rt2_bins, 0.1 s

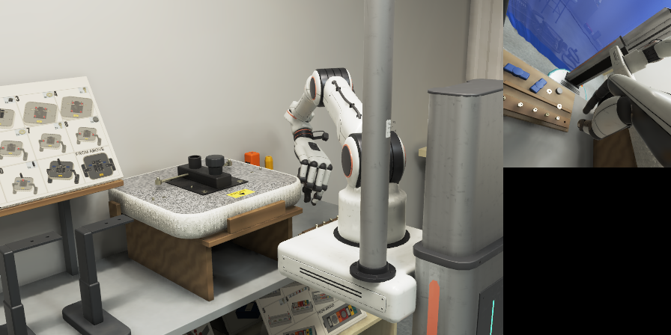R 530 -313 131, 0 29 -96, -97 25 7, 5, tips 21 47 177, 22 85 178, 9 62 106, -14 57 94, -31 55 84. Base. Camera -692 1026 748, 72 -64 -27, -67 -74 -3

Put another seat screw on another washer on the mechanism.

0 127 122 118 127 127 137 245 128 128 128 128 128 128 128 128 128 128 128 128 128 128 128 128 128 128
